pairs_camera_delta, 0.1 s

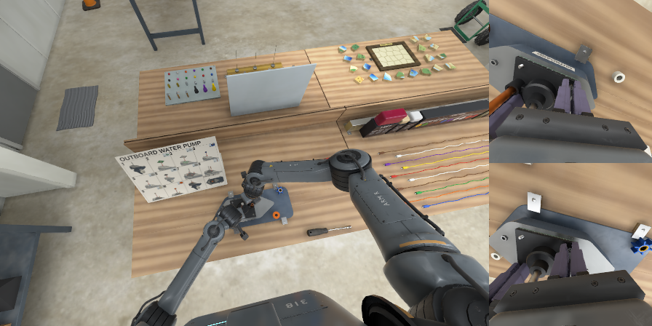R 30 177 881, -3 40 92, 81 -52 26, 9. L -47 264 849, 2 33 94, -91 39 -11, 9. Base. Head -12 69. Camera 967, 0 -36 -93

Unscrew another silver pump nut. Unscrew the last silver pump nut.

R: position x=+1 y=+0 z=+0 rotation rx=+1.0 ry=-11.4 rz=-26.7 grip=-3 | L: position x=+0 y=-1 z=+0 rotation rx=-0.5 ry=-9.1 rz=-27.6 grip=-3 | base forward=+0 left=+0 turn_left=+0.0
